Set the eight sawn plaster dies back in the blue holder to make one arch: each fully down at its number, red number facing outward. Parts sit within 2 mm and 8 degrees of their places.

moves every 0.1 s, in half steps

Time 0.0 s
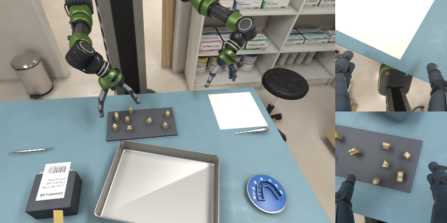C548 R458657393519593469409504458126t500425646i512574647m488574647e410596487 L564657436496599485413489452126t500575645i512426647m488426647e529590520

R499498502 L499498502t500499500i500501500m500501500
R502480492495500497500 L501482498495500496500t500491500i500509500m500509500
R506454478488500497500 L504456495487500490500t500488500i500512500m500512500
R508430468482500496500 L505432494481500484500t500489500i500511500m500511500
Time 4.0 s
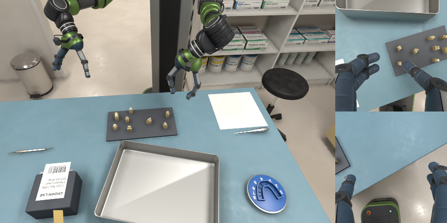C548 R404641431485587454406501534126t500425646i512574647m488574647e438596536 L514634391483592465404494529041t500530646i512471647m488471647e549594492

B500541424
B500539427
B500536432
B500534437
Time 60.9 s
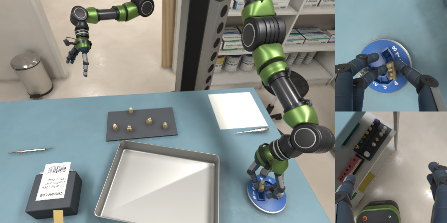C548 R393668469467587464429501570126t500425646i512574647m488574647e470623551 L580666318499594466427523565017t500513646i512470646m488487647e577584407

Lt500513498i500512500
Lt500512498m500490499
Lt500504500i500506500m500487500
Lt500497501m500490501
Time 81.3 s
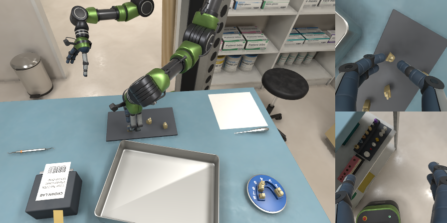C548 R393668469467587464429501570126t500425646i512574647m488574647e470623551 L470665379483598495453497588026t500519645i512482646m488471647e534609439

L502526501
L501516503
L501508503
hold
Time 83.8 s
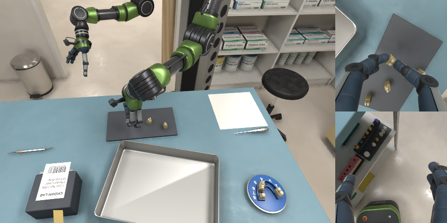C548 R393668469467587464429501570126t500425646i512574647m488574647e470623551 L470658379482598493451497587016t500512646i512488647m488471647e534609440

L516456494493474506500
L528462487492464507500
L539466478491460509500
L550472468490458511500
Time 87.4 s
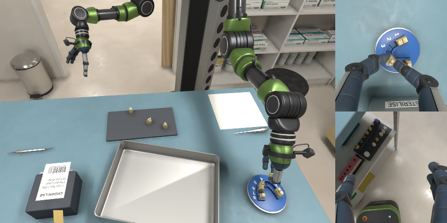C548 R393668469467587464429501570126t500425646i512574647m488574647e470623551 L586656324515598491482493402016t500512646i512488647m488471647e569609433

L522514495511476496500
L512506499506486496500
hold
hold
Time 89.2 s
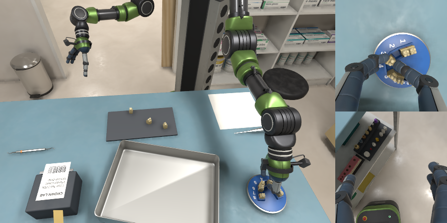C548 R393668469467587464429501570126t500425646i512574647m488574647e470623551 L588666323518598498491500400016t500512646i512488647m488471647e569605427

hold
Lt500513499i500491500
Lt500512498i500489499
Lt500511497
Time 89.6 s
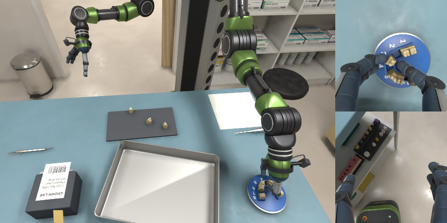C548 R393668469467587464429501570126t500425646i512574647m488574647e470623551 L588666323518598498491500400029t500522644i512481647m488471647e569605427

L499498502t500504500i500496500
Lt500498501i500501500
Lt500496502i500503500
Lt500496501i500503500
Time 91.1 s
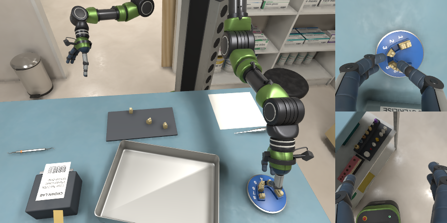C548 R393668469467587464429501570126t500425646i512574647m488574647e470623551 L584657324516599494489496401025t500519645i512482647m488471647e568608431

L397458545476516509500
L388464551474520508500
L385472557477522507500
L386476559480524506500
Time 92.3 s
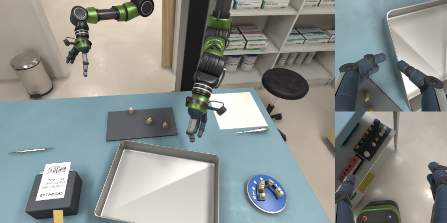C548 R393668469467587464429501570126t500425646i512574647m488574647e470623551 L526650358499595468449472419025t500519645i512482647m488471647e558623471

L408522587517524492500
L413526587518522489500
L422530587518518484500
L431534581517514483500
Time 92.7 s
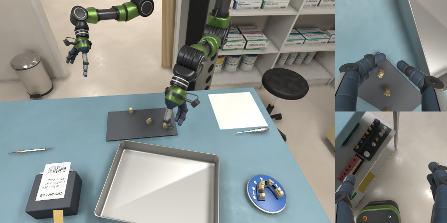C548 R393668469467587464429501570126t500425646i512574647m488574647e470623551 L510655374502598478436484424025t500519645i512482647m488471647e557623475

L447536566515510483500
L462534548511506485500
L479524526509502491500
L492510512
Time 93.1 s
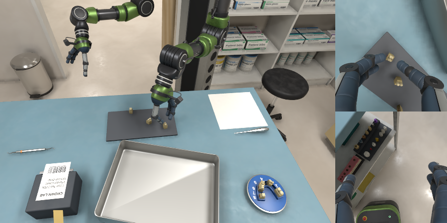C548 R393668469467587464429501570126t500425646i512574647m488574647e470623551 L502661384511598485432496427025t500519645i512482647m488471647e556623475

hold
hold
hold
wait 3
L503500499
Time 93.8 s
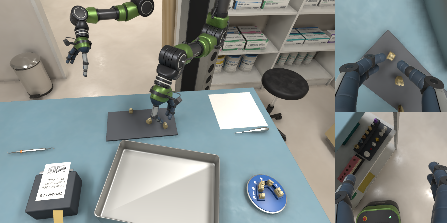C548 R393668469467587464429501570126t500425646i512574647m488574647e470623551 L502662384511598486432497427025t500519645i512482647m488471647e556623475

hold
hold
hold
L499512502
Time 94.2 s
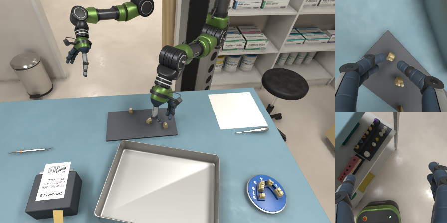C548 R393668469467587464429501570126t500425646i512574647m488574647e470623551 L502662384511598486432497426025t500519645i512482647m488471647e556623475

L499524502498502499500
L499532502
L502530501
L502524501500500500500
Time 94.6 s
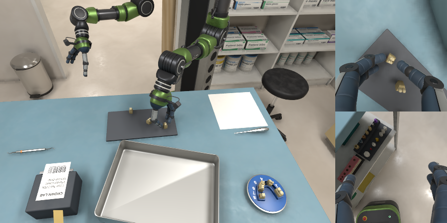C548 R393668469467587464429501570126t500425646i512574647m488574647e470623551 L502667384511598485432497427025t500519645i512482647m488471647e556623475

L502518501
hold
hold
hold
Lt500493500i500507500
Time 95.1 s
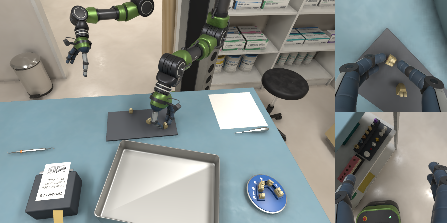C548 R393668469467587464429501570126t500425646i512574647m488574647e470623551 L502669384511598486432497427025t500519645i512482647m488471647e556623476

hold
hold
Lt500498500
Lt500498500i500503499
Lt500497499i500505498
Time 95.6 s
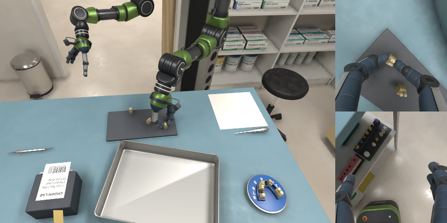C548 R393668469467587464429501570126t500425646i512574647m488574647e470623551 L502669384511598485432497427017t500513646i512487647m488471647e556623476

Lt500496499i500506498
Lt500495498i500507497
Li500508497
Lt500495498i500509497
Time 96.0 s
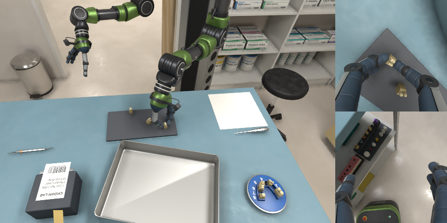C548 R393668469467587464429501570126t500425646i512574647m488574647e470623551 L502669384511598485432497427016t500512646i512488647m488471647e556623476

hold
hold
L502486501
L502472501
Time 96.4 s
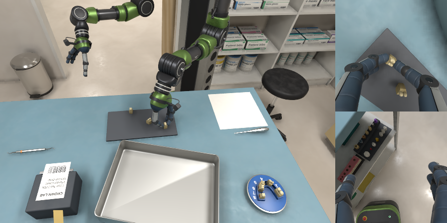C548 R393668469467587464429501570126t500425646i512574647m488574647e470623551 L502669384511598486432497427016t500512646i512488647m488471647e556623476

L502456501499500502500
L505446498498500504500
L519436478493500510500
L537434458488500516500
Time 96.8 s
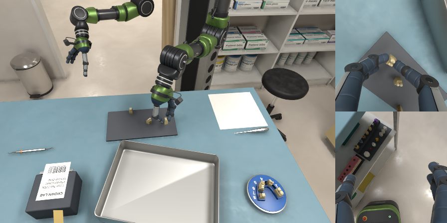C548 R393668469467587464429501570126t500425646i512574647m488574647e470623551 L503660383509598484432494427016t500512646i512488647m488471647e556623475

L558442437484498519500
L571454423482498516500
L581466416481498513500
L586474415480496510500
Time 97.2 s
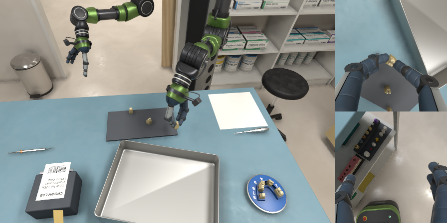C548 R393668469467587464429501570126t500425646i512574647m488574647e470623551 L514651369498596474434479428016t500512646i512488647m488471647e558623474

L591480419481496507500
L593482420485494504500
L596486423487494500500
L598492427491494500500
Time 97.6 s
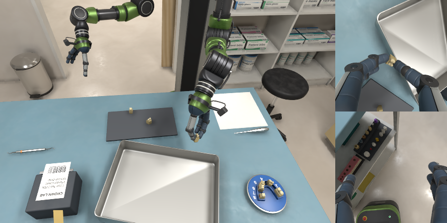C548 R393668469467587464429501570126t500425646i512574647m488574647e470623551 L530648353496593465437470428016t500512646i512488647m488471647e559623468

L600496428495494497500
L603498431499492497500
L603502436503492495500
L606506439507492494500
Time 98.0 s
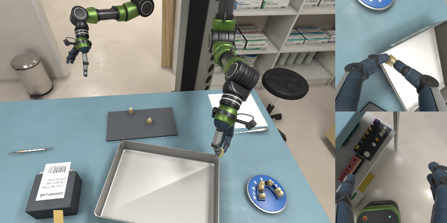C548 R393668469467587464429501570126t500425646i512574647m488574647e470623551 L549648340498593463440470426016t500512646i512488647m488471647e561620458

L609510443512492493500
L610512445516492494500
L610516448519492493500
L611518452519492493500
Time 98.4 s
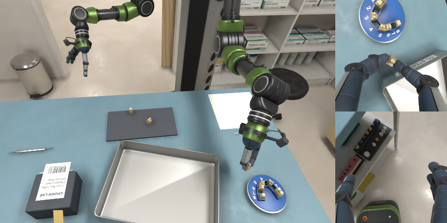C548 R393668469467587464429501570126t500425646i512574647m488574647e470623551 L568651329503596472442479421016t500512646i512488647m488471647e566615443

L605522459519494491500
L595524467519494491500
L575524476517494492500
L557522482512494493500
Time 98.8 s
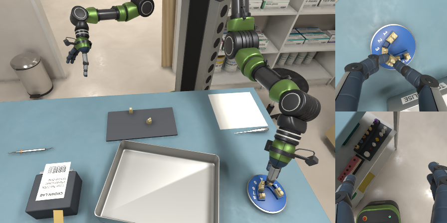C548 R393668469467587464429501570126t500425646i512574647m488574647e470623551 L586656322509598485445492417016t500512646i512488647m488471647e573607430

L535514492507496494500
L514504498
L504498502501500498500
hold
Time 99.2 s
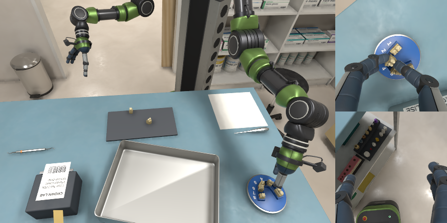C548 R393668469467587464429501570126t500425646i512574647m488574647e470623551 L591658321511599488446496416016t500512646i512488647m488471647e574604427

hold
hold
hold
L498496504
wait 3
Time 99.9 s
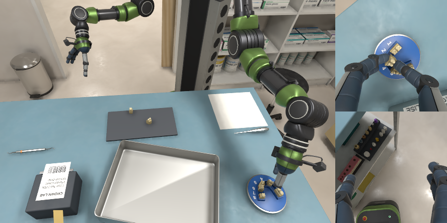C548 R393668469467587464429501570126t500425646i512574647m488574647e470623551 L590657321512599488446496416016t500512646i512488647m488471647e574604427

L498506504
L498516504499498497500
L498526504
L499530502
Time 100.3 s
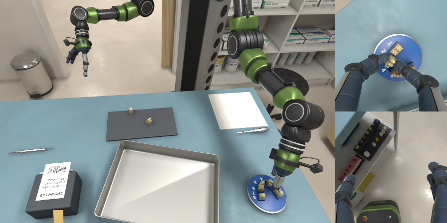C548 R393668469467587464429501570126t500425646i512574647m488574647e470623551 L590661321513598488447497415016t500512646i512488647m488471647e574604427

L499528502
L501524503
L501518503500500500500
L501512503
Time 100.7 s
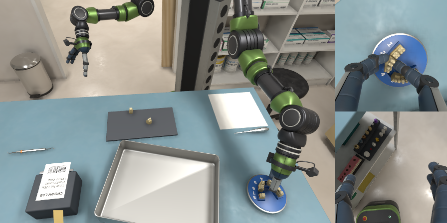C548 R393668469467587464429501570126t500425646i512574647m488574647e470623551 L590666321513598488447497415016t500512646i512488647m488471647e574604427

L499506502
hold
hold
Lt500501500i500501500
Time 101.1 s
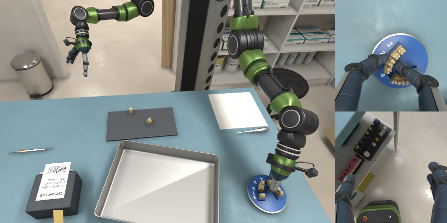C548 R393668469467587464429501570126t500425646i512574647m488574647e470623551 L590666321513598488447497415016t500512645i512488647m488471647e574604426

Li500501499
Lt500511500i500492500
Lt500514499i500490499
Li500490499
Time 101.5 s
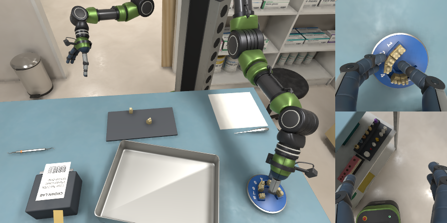C548 R393668469467587464429501570126t500425646i512574647m488574647e470623551 L590667321513598488447497415030t500523645i512481646m488471647e574604426

Lt500501500i500497500
Lt500495500i500502500
hold
Lt500496500i500503500
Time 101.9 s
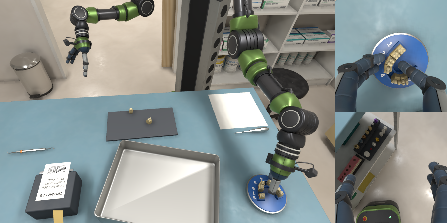C548 R393668469467587464429501570126t500425646i512574647m488574647e470623551 L590667321513598488447497415027t500520645i512481646m488471647e574604427

hold
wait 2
L500484504
L500470504
L496454505497502501500
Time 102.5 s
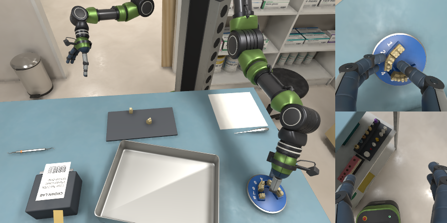C548 R393668469467587464429501570126t500425646i512574647m488574647e470623551 L590664321513598488447497415026t500519645i512482646m488471647e574604427

L489446506495504502500
L458444514489508504500
L425448523485512504500
L398456530482514505500
